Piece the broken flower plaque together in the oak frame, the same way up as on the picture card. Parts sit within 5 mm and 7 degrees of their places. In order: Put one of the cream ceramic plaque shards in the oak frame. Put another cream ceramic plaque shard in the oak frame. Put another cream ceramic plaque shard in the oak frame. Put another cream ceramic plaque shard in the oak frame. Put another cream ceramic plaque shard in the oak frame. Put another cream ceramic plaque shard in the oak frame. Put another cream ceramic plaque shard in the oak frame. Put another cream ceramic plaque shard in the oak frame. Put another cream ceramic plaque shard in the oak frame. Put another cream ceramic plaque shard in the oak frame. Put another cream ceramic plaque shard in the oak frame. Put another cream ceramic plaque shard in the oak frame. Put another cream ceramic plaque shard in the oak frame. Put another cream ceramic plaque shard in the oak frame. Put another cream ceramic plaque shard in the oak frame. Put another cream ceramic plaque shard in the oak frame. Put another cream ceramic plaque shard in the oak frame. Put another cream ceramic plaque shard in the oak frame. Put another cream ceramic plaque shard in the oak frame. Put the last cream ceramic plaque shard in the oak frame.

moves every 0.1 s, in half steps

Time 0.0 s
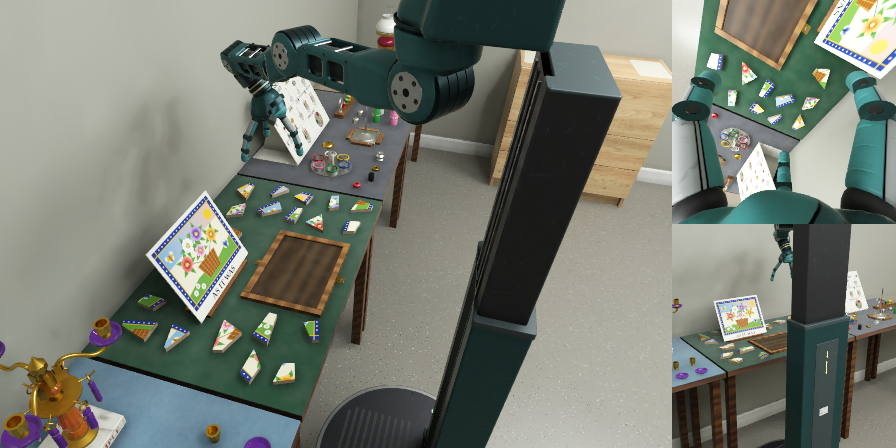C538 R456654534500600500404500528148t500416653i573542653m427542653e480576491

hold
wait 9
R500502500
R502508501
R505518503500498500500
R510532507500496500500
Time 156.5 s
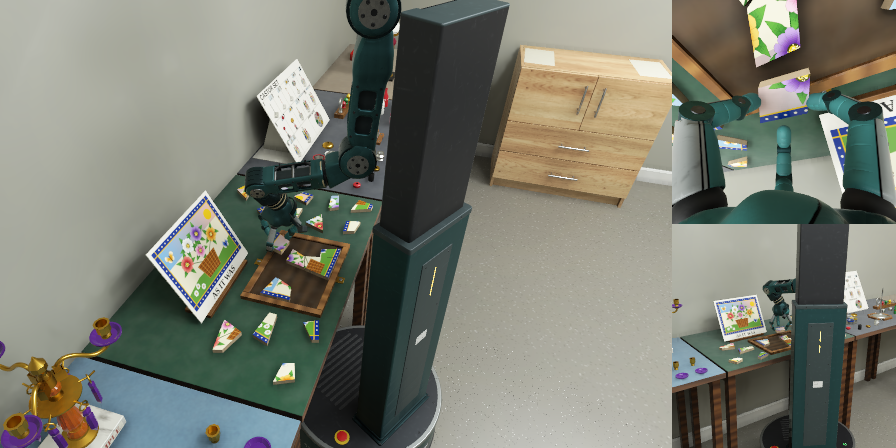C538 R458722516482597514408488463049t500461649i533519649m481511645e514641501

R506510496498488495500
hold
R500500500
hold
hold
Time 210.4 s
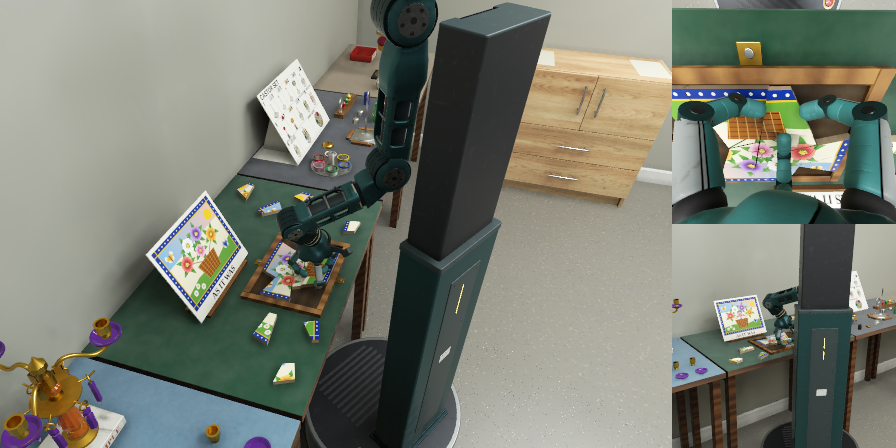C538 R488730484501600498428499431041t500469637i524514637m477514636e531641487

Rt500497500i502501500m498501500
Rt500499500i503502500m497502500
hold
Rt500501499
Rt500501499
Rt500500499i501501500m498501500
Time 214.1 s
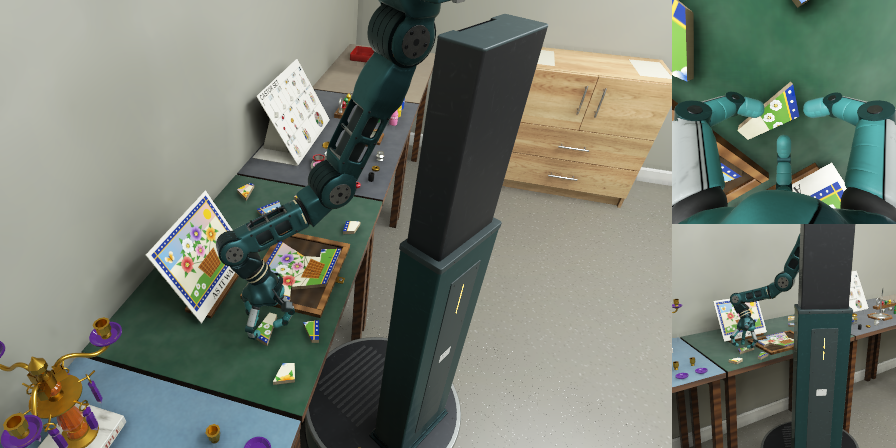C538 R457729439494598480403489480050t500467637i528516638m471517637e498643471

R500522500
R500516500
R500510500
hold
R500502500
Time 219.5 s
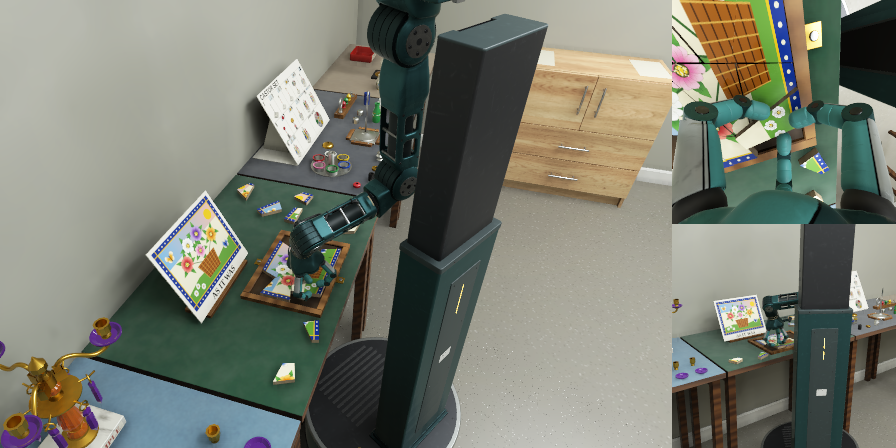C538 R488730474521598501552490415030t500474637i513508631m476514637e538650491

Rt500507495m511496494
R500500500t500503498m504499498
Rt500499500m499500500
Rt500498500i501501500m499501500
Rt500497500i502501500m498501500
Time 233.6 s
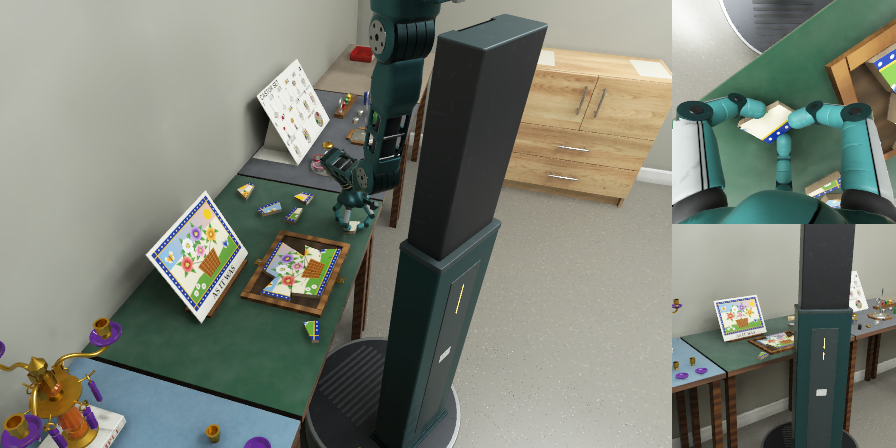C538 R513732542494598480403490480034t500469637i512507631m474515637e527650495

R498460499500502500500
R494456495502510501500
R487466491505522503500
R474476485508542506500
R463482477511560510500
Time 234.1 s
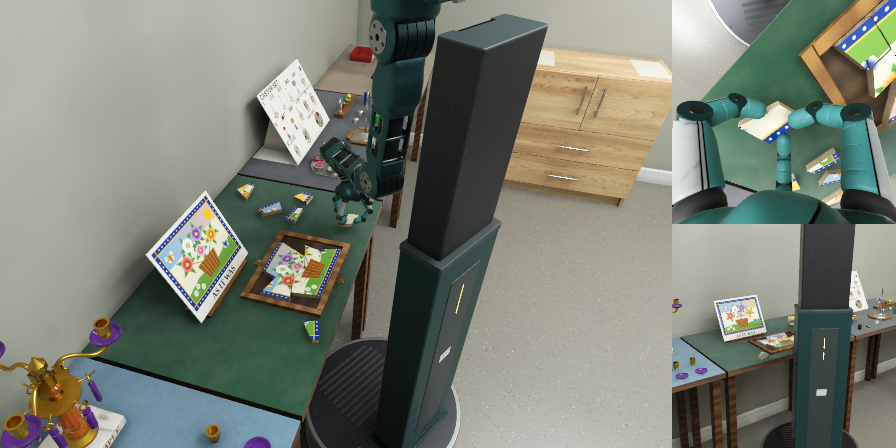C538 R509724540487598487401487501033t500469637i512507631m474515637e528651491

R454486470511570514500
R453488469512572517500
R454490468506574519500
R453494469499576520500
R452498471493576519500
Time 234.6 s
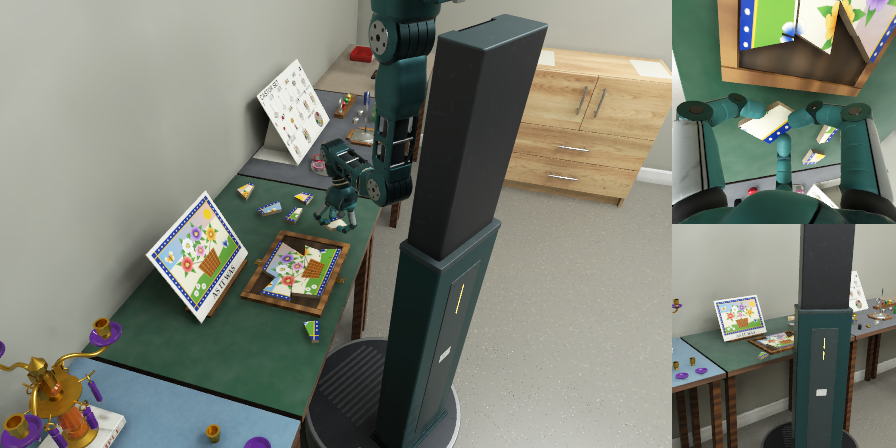C538 R497721533471596507424473559033t500469637i512507631m474515637e532651484

R452504471487576516500
R449508472482574509500
R451514473479574501500
R454516477479566494500
R461516480480556490500
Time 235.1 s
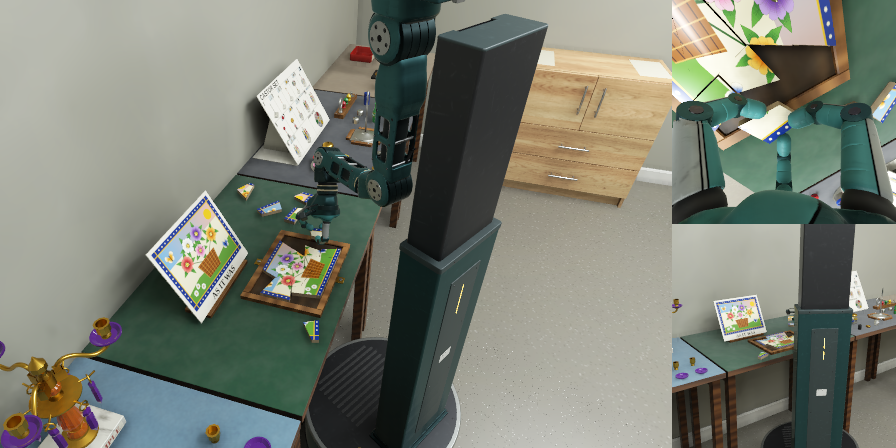C538 R485724526476596510474484595033t500469637i512507631m474515637e532651484

R471512487487540491500t500510495m514490492
R484510492492526494500
R493506496495512497500
Rm514490492
Rm514490492
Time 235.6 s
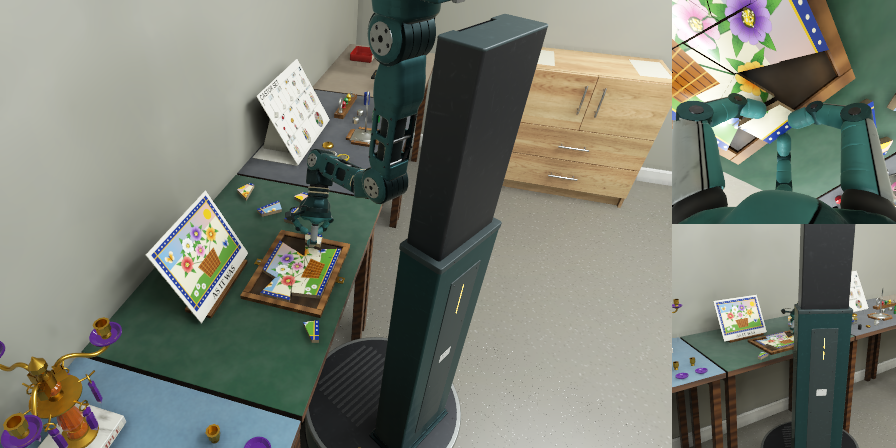C538 R482726524481598508489490599033t500469637i512507631m474515637e530651487

Rm514490492
Rm514490492
R500504500502502501500m514490492
R502508501504504500500m514490492
R503512499m514490491
R500514500m514490491
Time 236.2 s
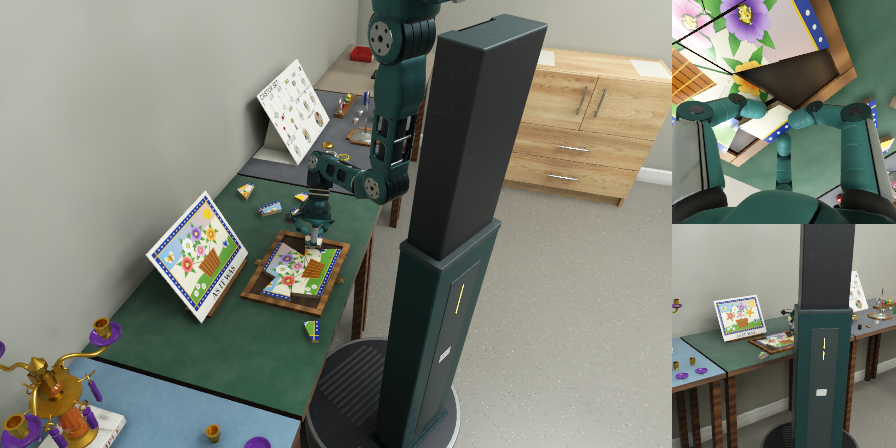C538 R482727525481598510491488599033t500469637i512507631m474515638e531651486

R501512498m514490491
R501508498500498500500m514490491
R501504498m514490491
R499502497m514490491
Rm514490491
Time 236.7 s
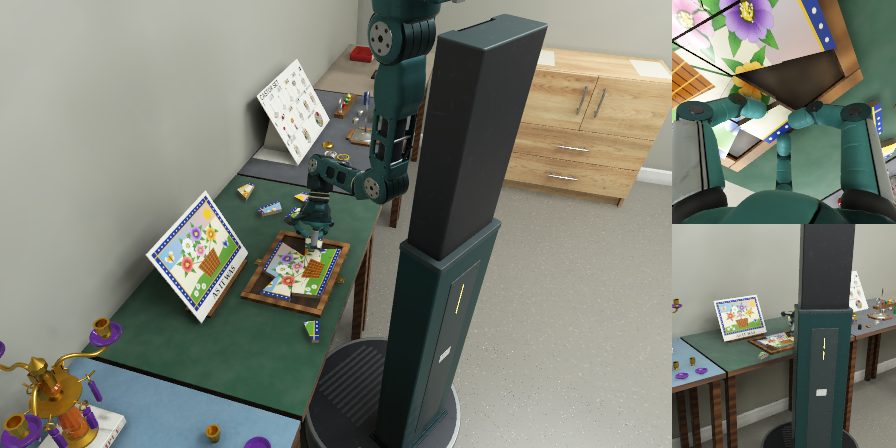C538 R482729524481598510490488599033t500469637i512507631m474515638e531651487

R501502498t500507496m511492494
R500500500t500503499m504497498
Rt500499501m499500500
Ri501501500
Rt500498503i502501500m498501500
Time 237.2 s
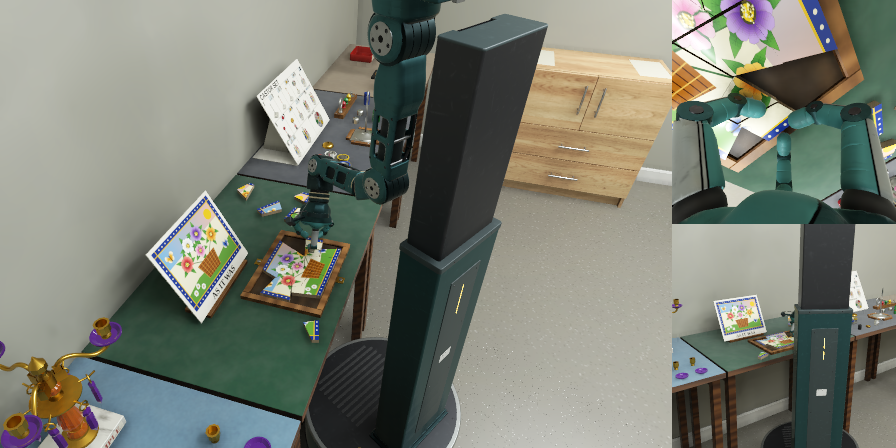C538 R482729524481598510490488599034t500469638i512507631m474515638e531651487

Rt500495506i509505502m495503502
Rt500496504i514508506m496502501
Rt500495503
Rt500494502
Rt500494502
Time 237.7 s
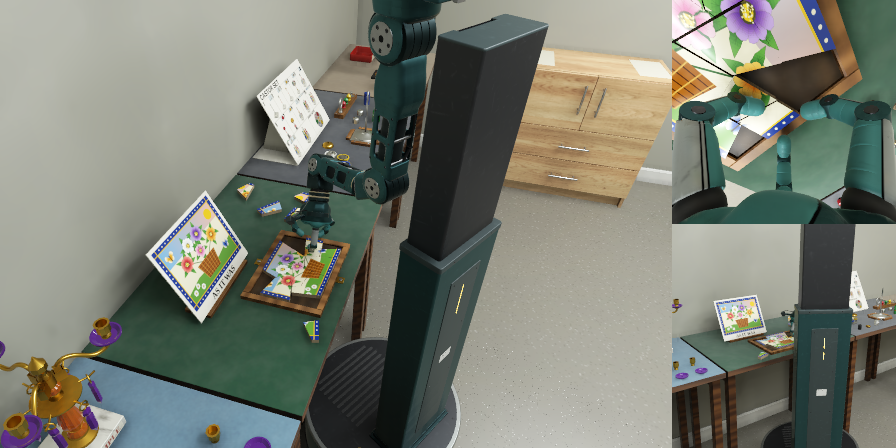C538 R482729524481598510490488599048t500467640i525515636m470517639e531651487

hold
R501502498t500497499
Rt500496499
Rt500497498
hold
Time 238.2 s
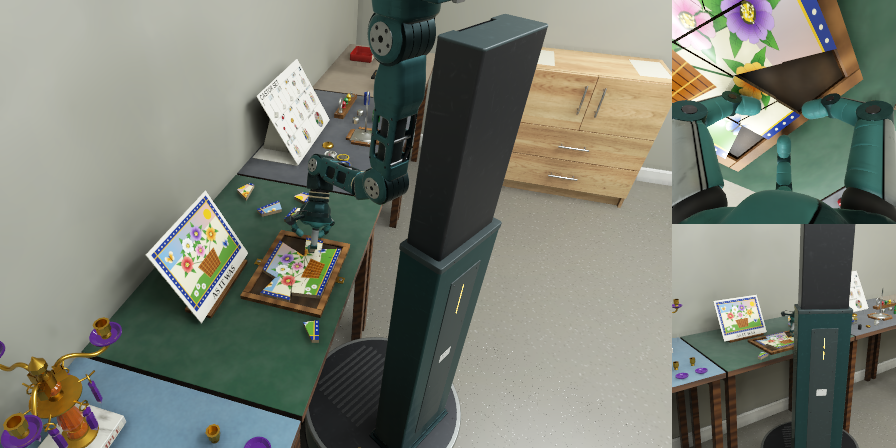C538 R482729524481598510490488599052t500463638i527515637m470517639e531651487

R500500500
Rt500501502
Rt500502504
Rt500503502
Rt500503500i501501500m502499498
R499496502t500503498i500500499m502499500
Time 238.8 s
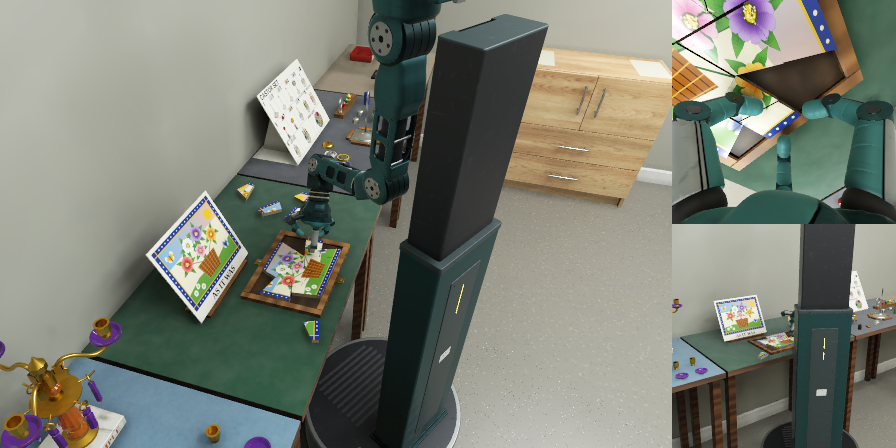C538 R482729524481598509490489599050t500466640i527516637m471517638e531651487

R498490504t500502497i501501500m502499498
R497486510500510500500
R494488521500522500500t500500499
R486490540500544500500
R477492558500564500500
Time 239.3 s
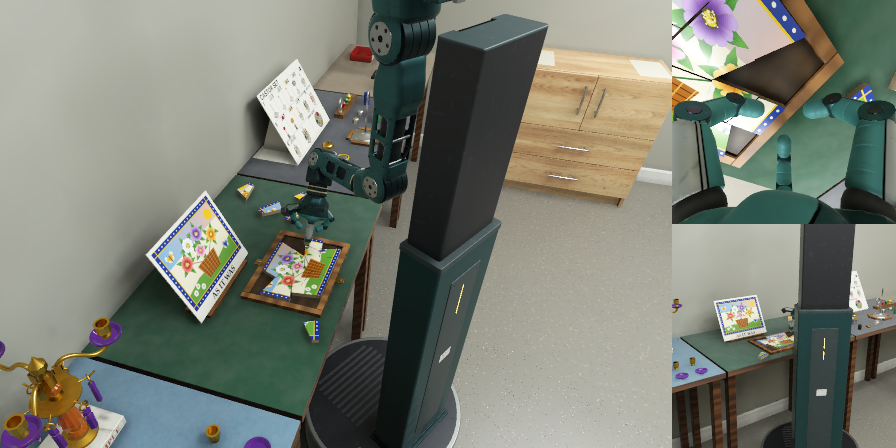C538 R480726530484598513512488599048t500467637i528516636m472516637e530651488

R474494570499578502500t500500499
R474496574499580502500
R474498574500582500500
R474500574500582500500
R472504573502582501500
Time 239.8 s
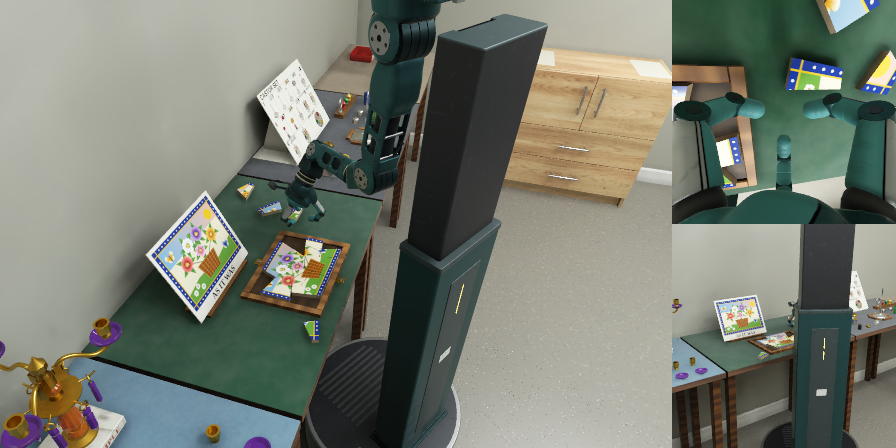C538 R474725547495598520569489572048t500467636i528516637m472516637e525650495

R474506574502580501500
R476508566502572501500
R480508557500562500500
R485508539500546500500
R489506526502528501500
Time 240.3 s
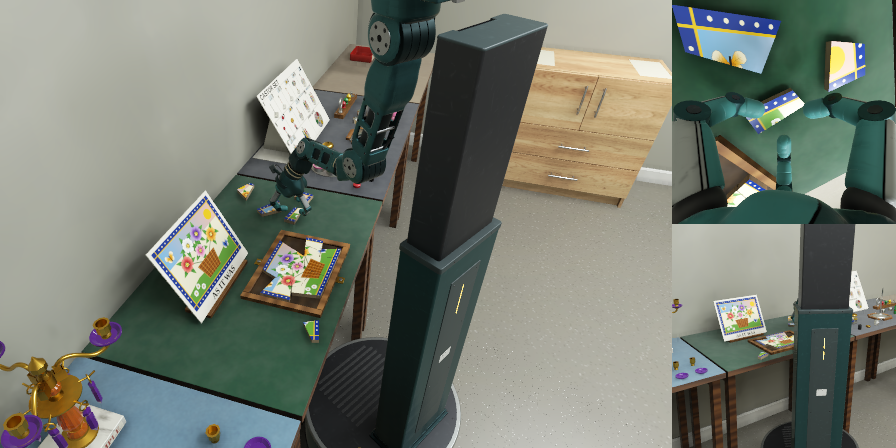C538 R469727563507598519598489519048t500467636i528516637m472516637e518648504

R496504512502512501500
hold
hold
hold
R500508500
R501516498
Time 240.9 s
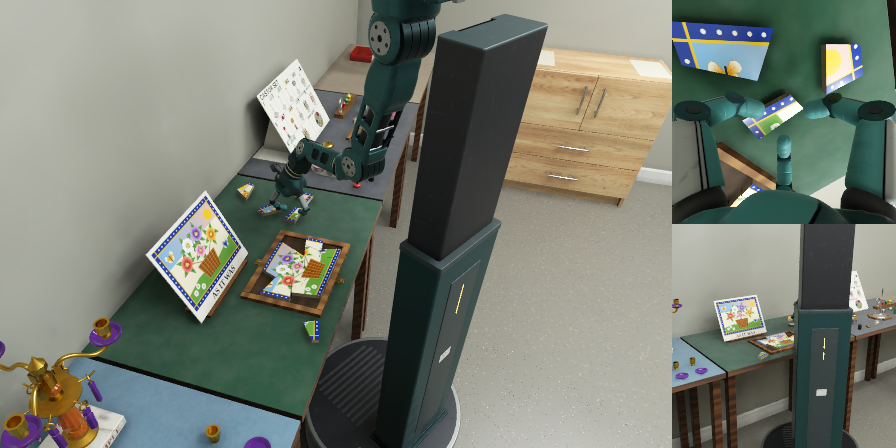C538 R469728564508598519598489516048t500467636i528516637m472516637e517648505

R501520498
R500518500
R500514500
R500510500
hold
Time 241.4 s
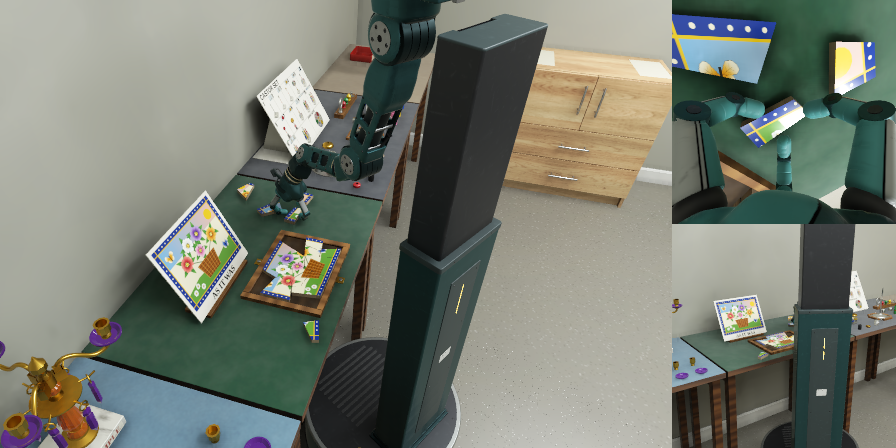C538 R469732564508598519598489516048t500467636i528516637m472516637e517647506

hold
hold
Rt500505500i496498500m504497500
hold
Ri496497500m504497500
Rt500504500i496498500m504498500
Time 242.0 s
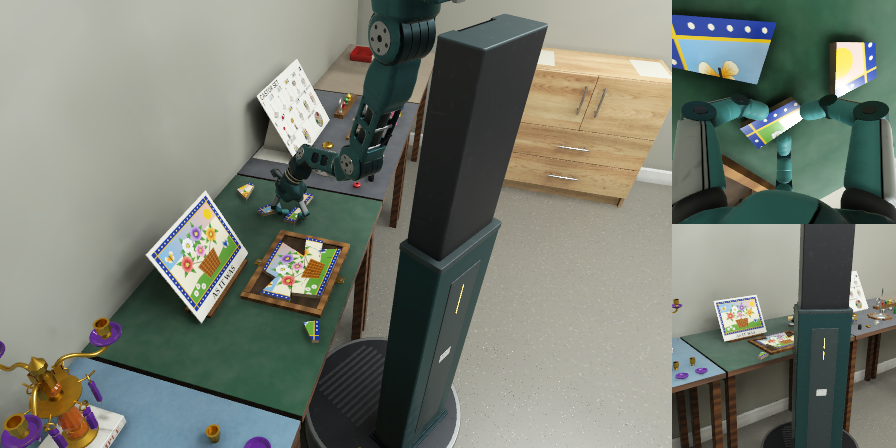C538 R469733564508598520598489516039t500472636i524514637m476514637e516647507

Rt500502499i497499499m503499499
Rt500505497i494497496m506496496
Rt500508495i491495494m511494493
Rt500509496i491495495m512493493
Rt500510496
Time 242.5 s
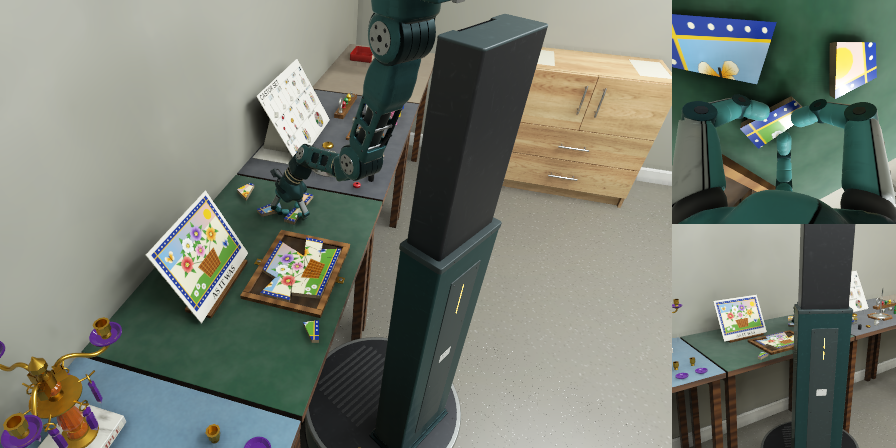C538 R469733564508598520598489516031t500473637i514508631m477513637e516647507

hold
Rt500510495i499499500
hold
hold
R500480500
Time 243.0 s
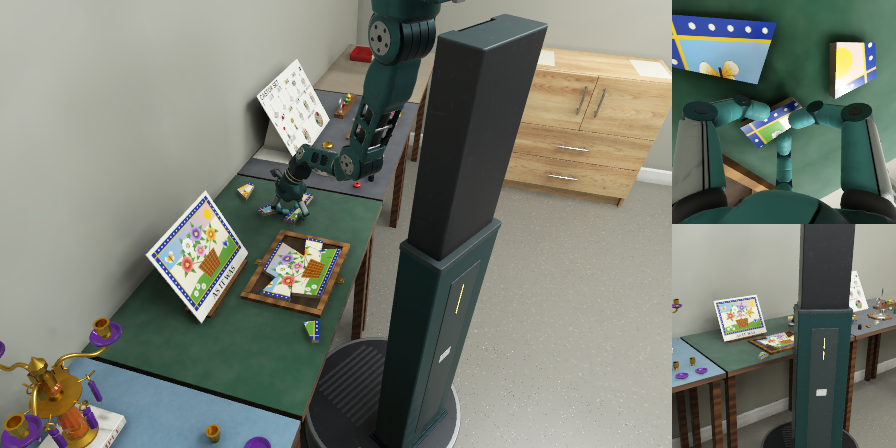C538 R469732564508598519598489516029t500474637i513507631m476514637e517647507

R501460498
R501454485500492500500
R505464462500482500500
R508476426500464500500
R511484394500448500500
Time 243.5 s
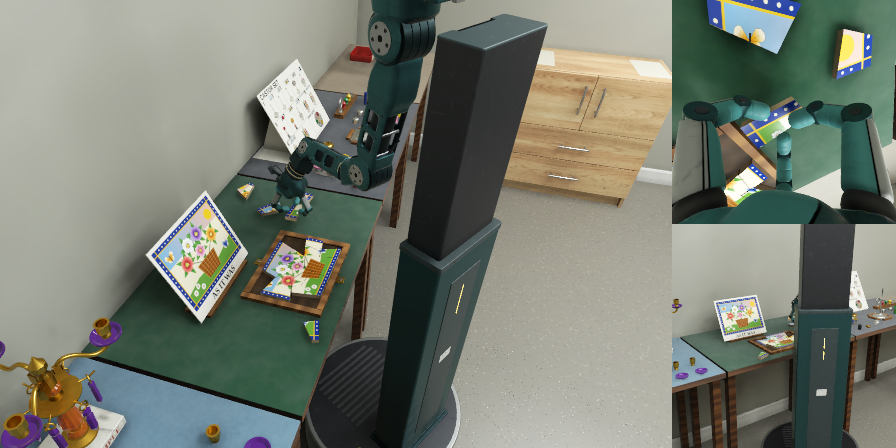C538 R470723554504598521594489533029t500474637i513507631m476514637e522649498

R513490372500436500500
R515492369499434502500
R516494367499432502500
R513496368497432501500
R513500368498432499500
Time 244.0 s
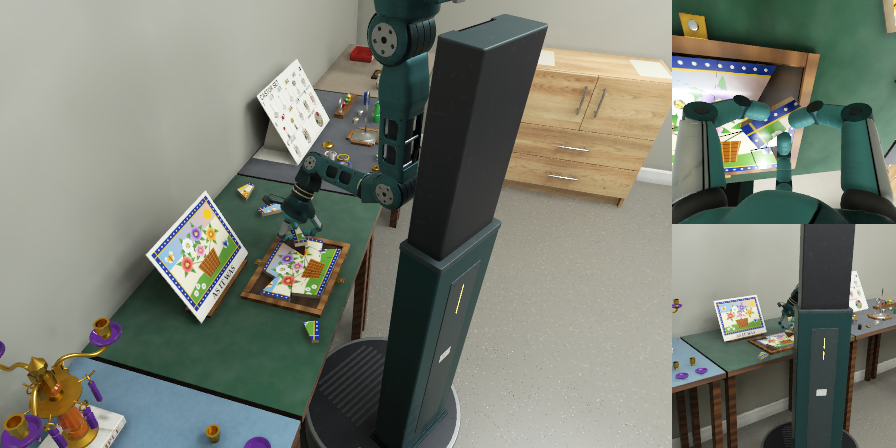C538 R473721520491598519560490580029t500474637i513507631m476514637e536650481

R513502368498432499500
R516504367499434502500
R514506366497434501500
R513508368497432501500
R511510371497434501500
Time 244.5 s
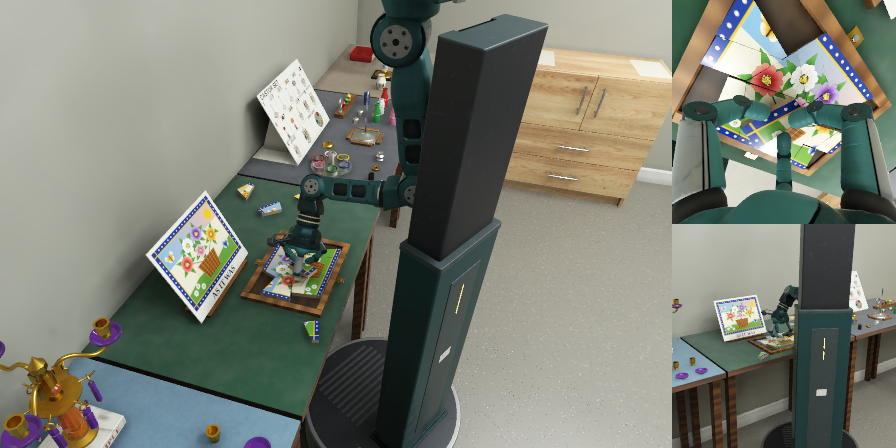C538 R477723486481598511505490599029t500474637i513507631m476514637e549649481

R510512382497440501500
R509512397498448499500
R507510425498462499500
R502508452498476499500
R498506477
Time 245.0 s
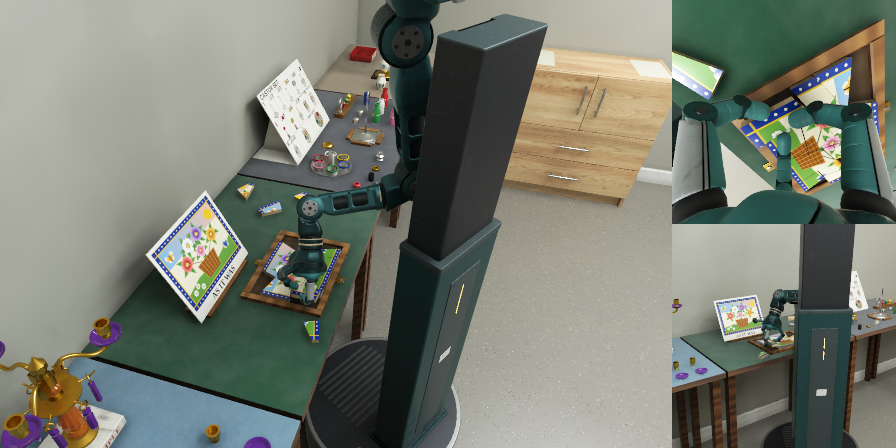C538 R479725466479598504470490595029t500474637i513507631m476514637e549649489

hold
R500500500497500501500
hold
hold
R500504500502498501500
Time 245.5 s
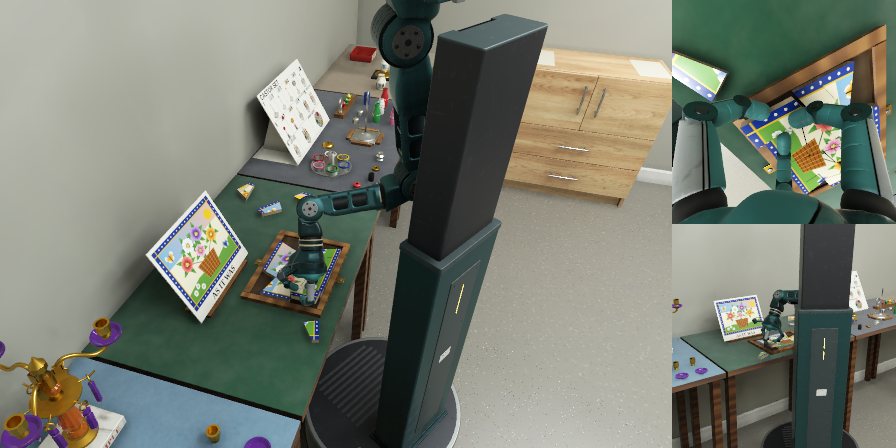C538 R479725465479598503470491595029t500474637i513507631m476514637e548649489

R500510500503496504500
R500514500503498504500
R500516500
R500512500
R499508502
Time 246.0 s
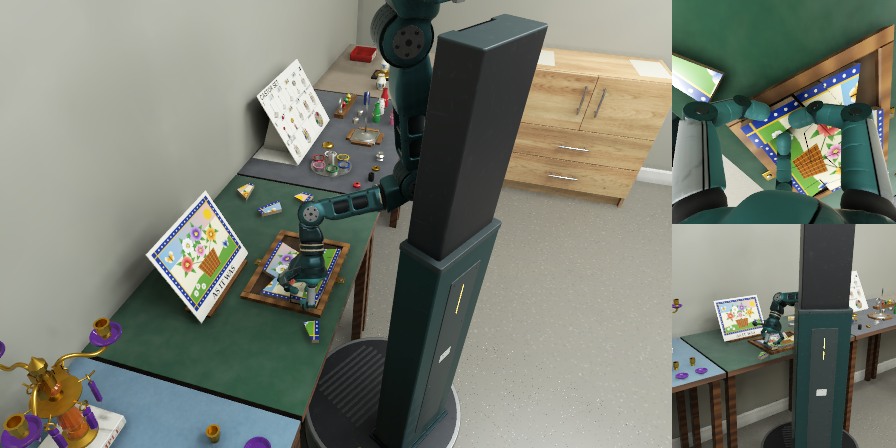C538 R478729465477597504469489594029t500474637i513507631m476514637e548649489

Rm513494493
R499502502m513494493
R499502502m513494493
Rt500507496m510495495
Rt500503499m504498499
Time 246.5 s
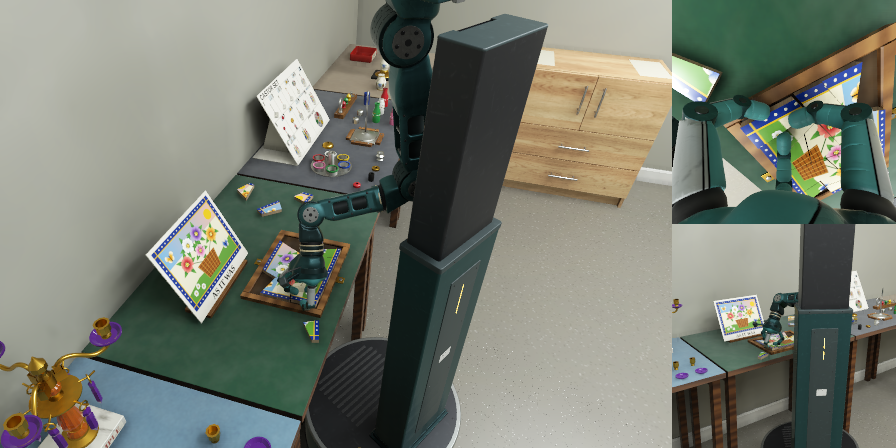C538 R478729466477597504469489594029t500474637i513507631m477514637e548649489

Rt500499500m499500500
Rt500498500i501501500m499501500
Rt500497500i502501500m498501500
Rt500496500i508505502m496503500
Ri511506504
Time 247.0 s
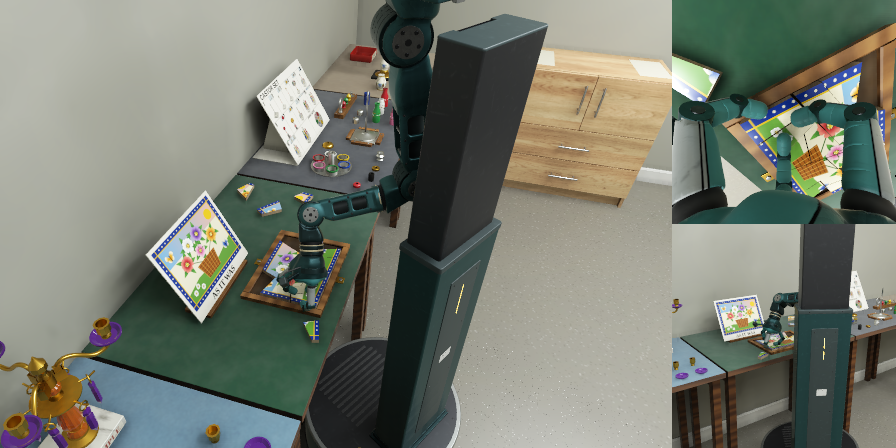C538 R478729466477597504469489594037t500470637i517510632m474515637e548649489

Ri510506504m499501499
Rt500500499i507504503
Ri504502502
hold
hold
R500496500i501501501
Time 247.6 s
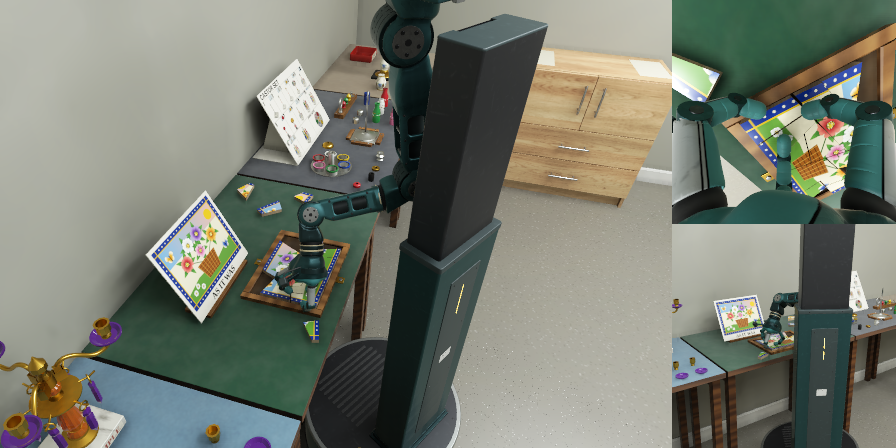C538 R478729466477597504469489594044t500469636i526515636m473515636e548649489

R501492498500498500500
R504490493501492498500
R506490487500482496500
R509492473498468490500
R514496460499454484500
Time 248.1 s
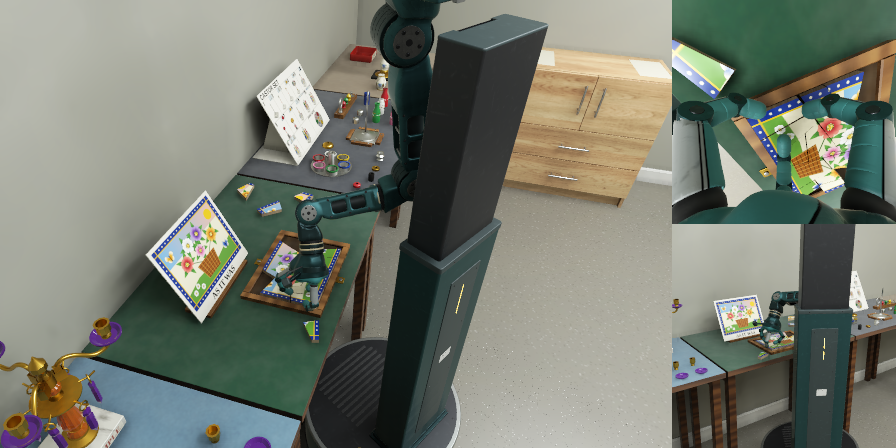C538 R480727463480598501457490590045t500469636i527515637m473515636e546649489

R518498451502444483500
R519500449505440482500
R520502447505438482500
R517504448505440485500
R517506453505446487500
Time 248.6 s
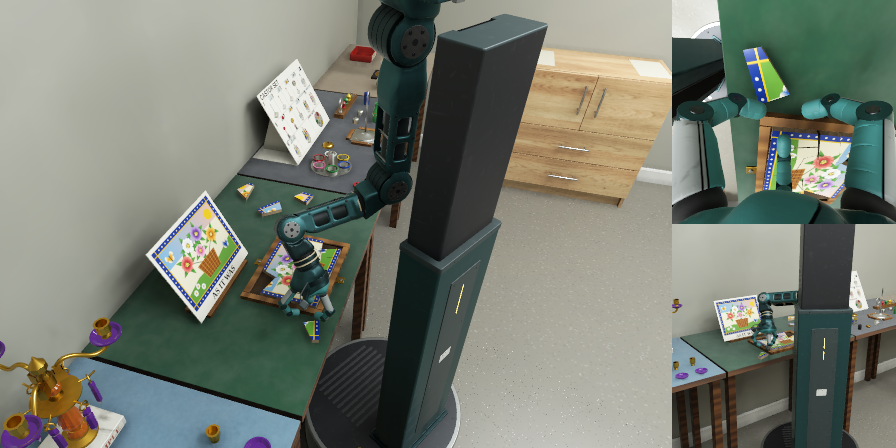C538 R485727450495600498417497556045t500469636i527515637m473515636e531651487

R516506459505454491500
R513506471504466493500
R507504481502478496500
R505502491501490498500
hold
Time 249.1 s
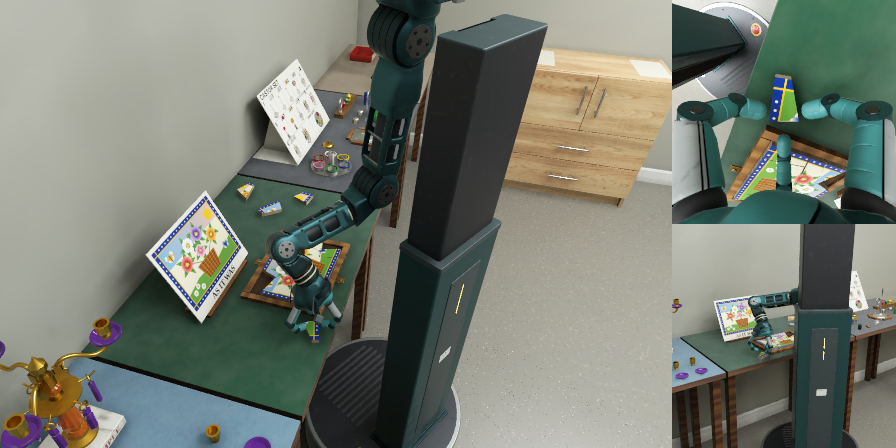C538 R488729443500600500405500531045t500469636i527515637m473515636e524650482

R500500500
hold
R500502500
R500508500
R500514500
R498518499
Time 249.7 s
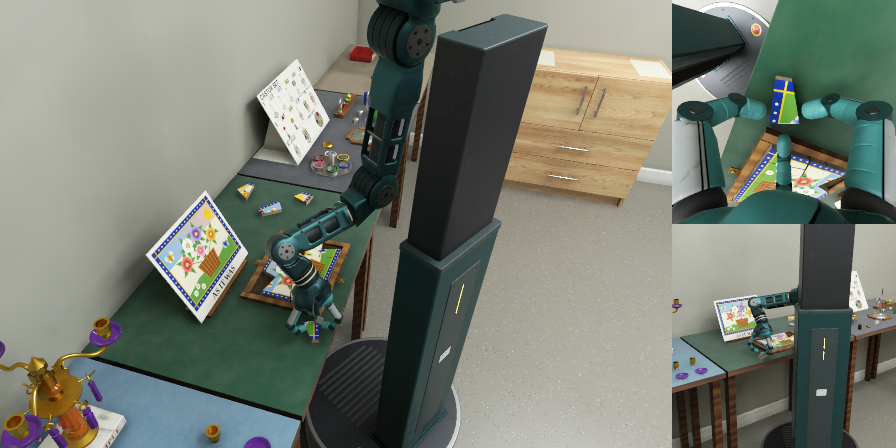C538 R488730443500600500405500532045t500469636i527515637m473515636e523650482

R500518500
R500514500
R500508500
R500504500
hold
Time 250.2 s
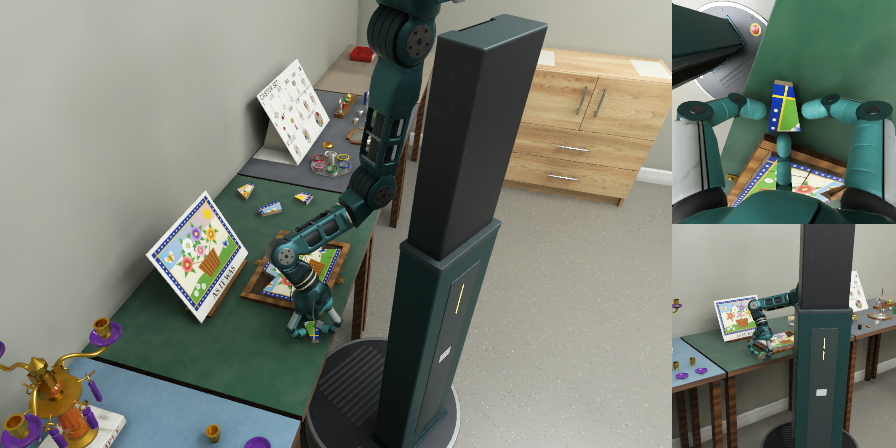C538 R488733443500600500405500532045t500469636i527515637m473515636e522650481

hold
Rt500503500i497498500m502499500
Rt500506500i495497500m504498500
Rm504498500
Rt500504500i495497500m504498500
Rt500503500m504498500
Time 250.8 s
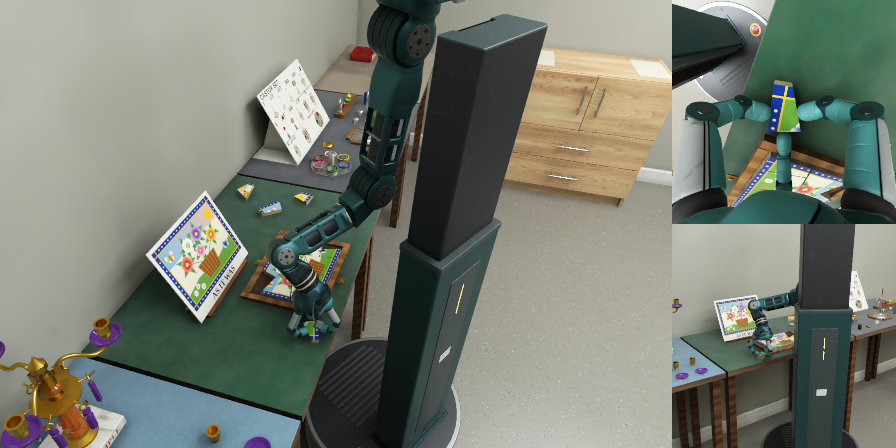C538 R488733443500600500405500532034t500475636i522513637m477513636e522650481

Rt500499500i498499499m502499499
Rt500503498i494497496m505497497
Rt500506496i490494493m509495494
Rt500508496i489494493m509495495
Rt500505497i493496495m505497497
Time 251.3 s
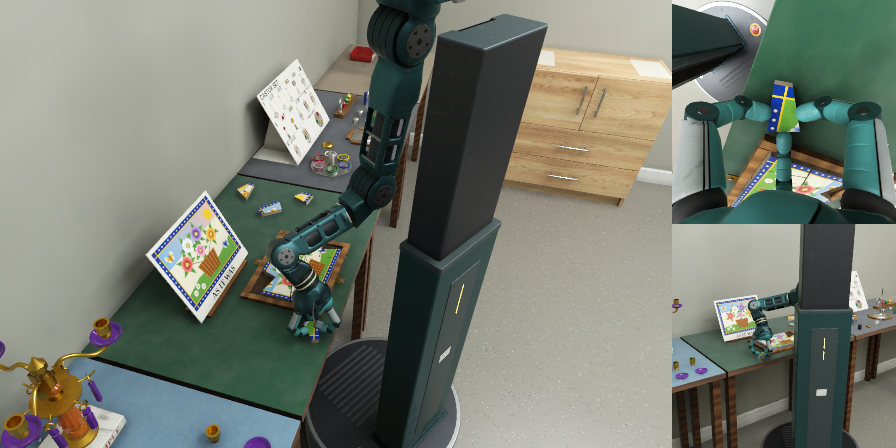C538 R488733443500600500405500532032t500475636i521512636m479512635e522650481

hold
hold
R500480500
R500460504497498501500
R500454518496494504500
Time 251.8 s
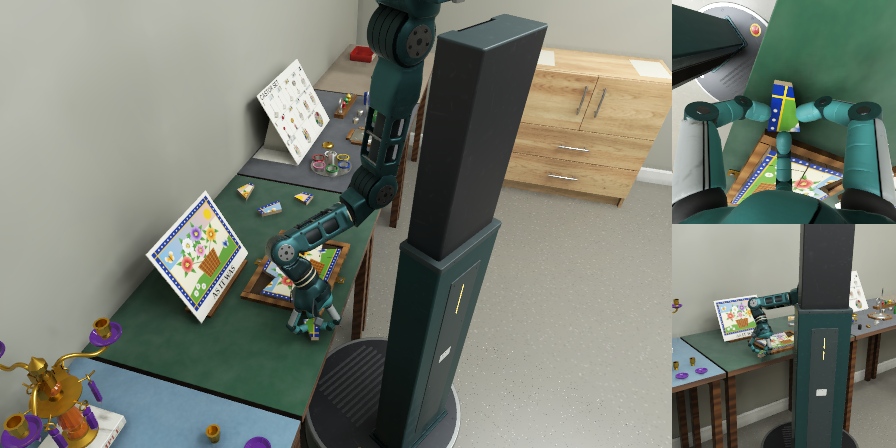C538 R488731443500600500405500532032t500475636i521512636m480512635e524650482

R498464539493486510500i492495495
R497474572490474520500t500506496i491494495m506496497
R497480604490460529500t500507495i490494494m508495496
R501484622500450531500t500508495i490493494
R503488627512444530500i490493493
